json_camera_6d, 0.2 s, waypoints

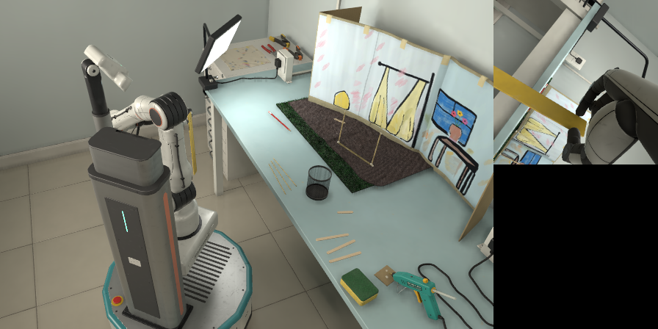R -228 -185 1767, 97 17 -17, 24 -63 74, 12, tips 24 45 154, 24 94 156, 9 63 89, -14 61 80, -31 60 72. Camera 1838, 2 -76 -65
{"arm": {"position": [-0.228, -0.185, 1.767], "rotation": [-0.019, 0.758, 0.652, 0.241, -0.629, 0.739], "gripper": 0.012, "thumb": [0.024, 0.045, 0.154], "index": [0.024, 0.094, 0.156], "middle": [0.009, 0.063, 0.089], "ring": [-0.014, 0.061, 0.080], "little": [-0.031, 0.060, 0.072]}}

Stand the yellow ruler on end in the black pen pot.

{"arm": {"position": [-0.228, -0.192, 1.762], "rotation": [-0.019, 0.758, 0.652, 0.242, -0.630, 0.738], "gripper": 0.000, "thumb": [0.024, 0.053, 0.151], "index": [0.025, 0.086, 0.153], "middle": [0.009, 0.063, 0.089], "ring": [-0.015, 0.061, 0.079], "little": [-0.030, 0.059, 0.072]}}
